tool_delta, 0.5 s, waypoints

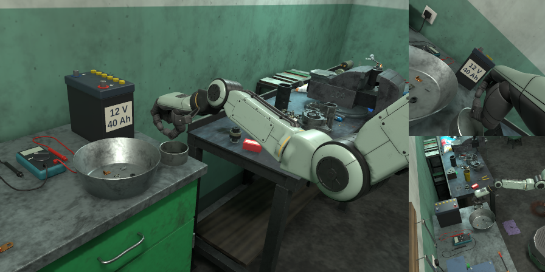R -91 413 884, -27 92 28, -69 -38 62, 0, tips 22 43 129, 25 65 131, 8 54 76, -14 52 67. Camera 1368, 3 43 90, 100 -7 0

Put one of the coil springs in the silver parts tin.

R468493526515502502500t501506498i501494496m500500501r500500500
